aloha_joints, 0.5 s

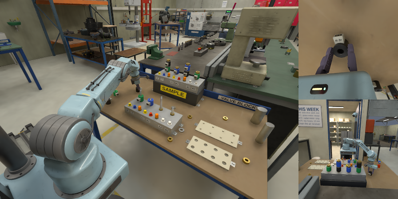R joints -25 80 11 33 -44 75 -129, 729 313 38, 16 -11 -98, -59 -81 -1, 37. Torso joints 516. Base. Camera -3 -343 572, 67 50 -55, 60 -80 0
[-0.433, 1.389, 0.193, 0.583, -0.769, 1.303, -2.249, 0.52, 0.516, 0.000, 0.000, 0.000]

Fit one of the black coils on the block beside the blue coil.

[-0.416, 1.291, 0.173, 0.715, -0.753, 1.292, -2.122, 0.00, 0.516, 0.000, 0.000, 0.000]
